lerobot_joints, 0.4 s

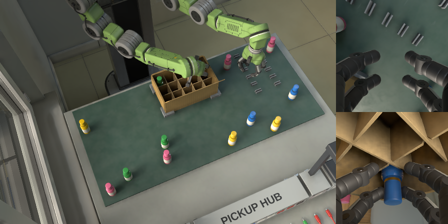R joints -34 13 55 37 162 142 -54, 400 194 111, -42 40 -81, -70 -71 1, 31, tips 19 -23 146, 18 23 147, -18 18 147, -18 -17 147. L joints 23 9 79 25 118 150 -54, 534 386 158, 0 0 -100, 86 51 0, 30, tips 18 23 146, 18 -23 146, -18 -23 147, -18 22 147. Torso joints 672. Base. Camera 1333 -285 1647, -45 15 -88, 39 92 -4
{"right_j1.pos": -34.4, "right_j2.pos": 13.4, "right_j3.pos": 55.4, "right_j4.pos": 37.4, "right_j5.pos": 161.8, "right_j6.pos": 141.9, "right_j7.pos": -54.2, "right_grip.pos": 24, "right_thumb_x.pos": 18.7, "right_thumb_y.pos": -23.4, "right_thumb_z.pos": 146.5, "right_index_x.pos": 18.4, "right_index_y.pos": 23.4, "right_index_z.pos": 146.6, "right_middle_x.pos": -18.4, "right_middle_y.pos": 17.7, "right_middle_z.pos": 147.3, "right_ring_x.pos": -18.4, "right_ring_y.pos": -16.7, "right_ring_z.pos": 147.1, "left_j1.pos": 22.6, "left_j2.pos": 8.8, "left_j3.pos": 79.4, "left_j4.pos": 25.3, "left_j5.pos": 118.2, "left_j6.pos": 150.2, "left_j7.pos": -53.7, "left_grip.pos": 24, "left_thumb_x.pos": 18.5, "left_thumb_y.pos": 23.3, "left_thumb_z.pos": 146.1, "left_index_x.pos": 18.4, "left_index_y.pos": -23.0, "left_index_z.pos": 146.1, "left_middle_x.pos": -18.4, "left_middle_y.pos": -22.8, "left_middle_z.pos": 146.9, "left_ring_x.pos": -18.4, "left_ring_y.pos": 22.4, "left_ring_z.pos": 146.8, "t1.pos": 671.8, "forward.pos": 0.0, "left.pos": 0.0, "turn_left.pos": 0.0}

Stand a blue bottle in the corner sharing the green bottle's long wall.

{"right_j1.pos": -34.4, "right_j2.pos": 12.9, "right_j3.pos": 53.4, "right_j4.pos": 38.3, "right_j5.pos": 163.6, "right_j6.pos": 139.0, "right_j7.pos": -53.1, "right_grip.pos": 25, "right_thumb_x.pos": 18.7, "right_thumb_y.pos": -23.5, "right_thumb_z.pos": 146.4, "right_index_x.pos": 18.4, "right_index_y.pos": 23.4, "right_index_z.pos": 145.9, "right_middle_x.pos": -18.4, "right_middle_y.pos": 7.6, "right_middle_z.pos": 143.7, "right_ring_x.pos": -18.4, "right_ring_y.pos": -5.3, "right_ring_z.pos": 143.3, "left_j1.pos": 22.6, "left_j2.pos": 8.9, "left_j3.pos": 79.3, "left_j4.pos": 25.3, "left_j5.pos": 118.2, "left_j6.pos": 150.2, "left_j7.pos": -53.7, "left_grip.pos": 24, "left_thumb_x.pos": 18.5, "left_thumb_y.pos": 23.4, "left_thumb_z.pos": 146.1, "left_index_x.pos": 18.4, "left_index_y.pos": -22.2, "left_index_z.pos": 146.0, "left_middle_x.pos": -18.4, "left_middle_y.pos": -22.6, "left_middle_z.pos": 146.8, "left_ring_x.pos": -18.4, "left_ring_y.pos": 22.3, "left_ring_z.pos": 146.6, "t1.pos": 671.8, "forward.pos": 0.0, "left.pos": 0.0, "turn_left.pos": 0.0}
